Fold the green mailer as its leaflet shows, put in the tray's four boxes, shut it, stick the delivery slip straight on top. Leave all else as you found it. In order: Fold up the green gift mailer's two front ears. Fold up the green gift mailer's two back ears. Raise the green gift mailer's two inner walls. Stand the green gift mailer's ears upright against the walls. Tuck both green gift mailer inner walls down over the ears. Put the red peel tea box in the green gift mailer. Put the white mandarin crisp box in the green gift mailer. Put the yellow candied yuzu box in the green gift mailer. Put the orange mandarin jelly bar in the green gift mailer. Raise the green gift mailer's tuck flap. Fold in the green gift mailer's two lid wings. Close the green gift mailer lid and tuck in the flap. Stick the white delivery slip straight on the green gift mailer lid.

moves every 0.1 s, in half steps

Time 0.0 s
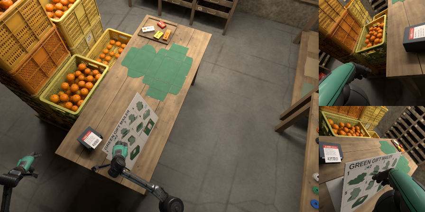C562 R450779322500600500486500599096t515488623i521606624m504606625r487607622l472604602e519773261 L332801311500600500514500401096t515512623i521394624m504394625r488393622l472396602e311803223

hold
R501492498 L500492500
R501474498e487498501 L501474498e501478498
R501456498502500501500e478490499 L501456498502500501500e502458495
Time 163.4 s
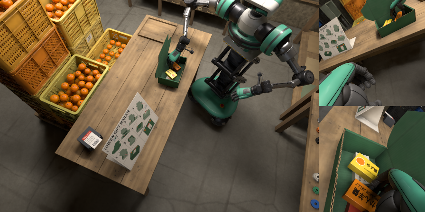C562 R531837522500600500426500433041t514513624i521569625m504568625r487567621l473565609e563766621 L635808433501599511600499495034t515478624i521429625m504429626r488428622l472426609e736777450

Rt500497500i500503500m500503500r500503500l500504500 L415464470509468504500
R500472500t500493500i500511500m500512500r500512500l500512500 L425454477502468505500r500501500
R501430498t501490500i500517500m500516500r500514501l499522500 L433444483498468505500
R504412491501494503500t501500500i500507500m500507500r500508500l500512500 L436436486494468508500t500499500i500501500m500501500l500501500
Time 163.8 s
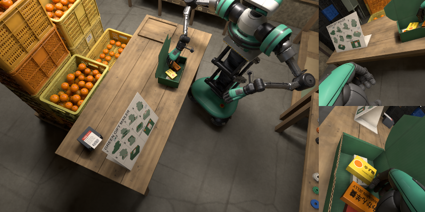C562 R531831522500600500426500433059t514506624i521580625m504580625r487579622l472579610e562764622 L619799428497599514598501518034t515478624i521429625m504429626r488429622l472426609e727768437

R512424474502484505500t501498500i500506500m500506500r500508500l500509499 L438426492491466509500t500494499i500504499m500502499
R520446461501474507500t501503500i501500500m500501500r500503500l500501500 L440420497490466508500t500499500i500501500m500501500
R526462452500466509500t500503500i500501500m500501500r500502500 L441416500487468505500
R527472451500464509500t500507500i500496500m500496500r500496500l500496500 L439418499489468500500
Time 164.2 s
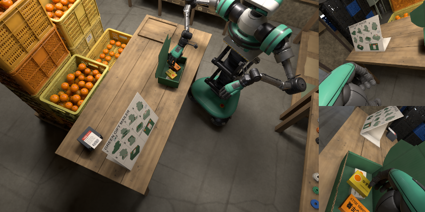C562 R535818515495600500438497421062t515507624i521584625m504584625r487585622l472586609e561763619 L606782426489599505591508541030t515475624i521431625m504430625r488429622l472427609e712771432

R525476454502462510500t500506500e486502474 L434418494491470496500
R523480458502462510500t500505500m500499500r500494500l500495500 L426424489496472489500
R520480461502462510500t500502500i500498500m500498500r500498500l500499500 L419432485501472483500
R517484466500464509500t500504500i500495500m500495500r500495500l500496500 L435448488502480486500
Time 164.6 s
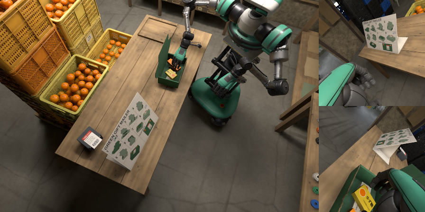C562 R540814506488599500463495407052t515513624i521580625m504581625r487579622l472581609e558763614 L591767424497600500580503560031t515476624i521430625m504430625r488429622l472427609e682768428

R516486470500464509500t500504500i500495500l500496500 L467474496499490493500
R515488476502464510500t500504500i500495500m500495500r500495500
R516488479502462510500t500504500i500495500m500495500r500496500l500496500
R513492482502462510500t500504500i500495500m500495500r500495500l500496500 L503498499
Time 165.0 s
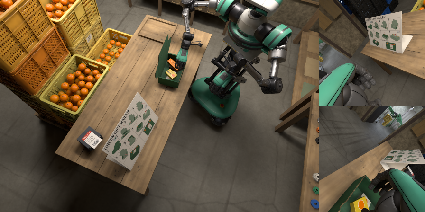C562 R543811500481598497489495401041t515518624i521574625m504574625r487574622l473577609e556764610 L587763423500600500577500563031t515476624i521430625m504430625r488429622l472427609e675765428

R507494484502464510500t500504500i500496500m500495500l500496500
R506494487501464512500t500504500i500497500m500496500r500497500l500496500
R507494490501462512500t500504500i500498500 L500500500
R507494490501462512500t500502500m500499500
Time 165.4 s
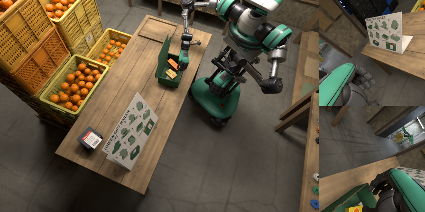C562 R544810497475596492517497401032t515523624i521569625m504569625r487570622l473572609e555763608 L587763423500600500578500563031t515476624i521430625m504430625r488429622l472427609e675765428

R507494490502464510500t500506499i500496499m500498499
R507494490502464510500t500501500i500499500m500499500
R508494488501462512500t500501500i500501500m500501500
R508494488501462512500m500501500
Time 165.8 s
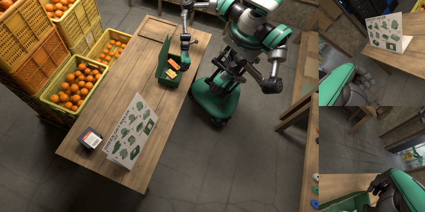C562 R545808494470594486543500410028t515525624i521568625m504568625r487569622l473571609e554763605 L587763423500600500578501563031t515476624i521430625m504430625r488429622l472427609e675765428

R508492486501464512500i500501500
R508492488500472509500
R502496495500486504500
hold
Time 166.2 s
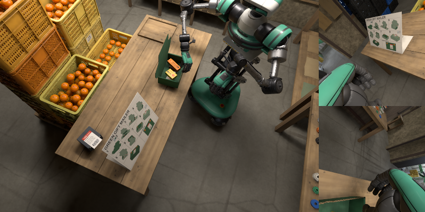C562 R547807492467593480560504420028t515525624i521569625m504569625r487569622l473571609e553764602 L587763423500600500578500563031t515476624i521430625m504430625r488429622l472427609e675765428

hold
hold
B500501498
B501504491
B503509482
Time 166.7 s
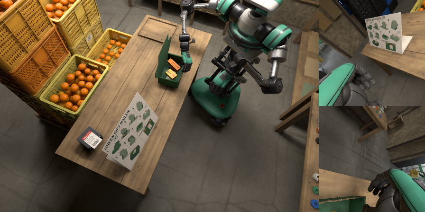C562 R546807493467593481559504419028t515525624i521569625m504569625r487569622l473571609e554764603 L586763424500600500578501562031t515476624i521430625m504430625r488429622l472427609e674765427

B505515472
B507520462
B509524453
B511528445
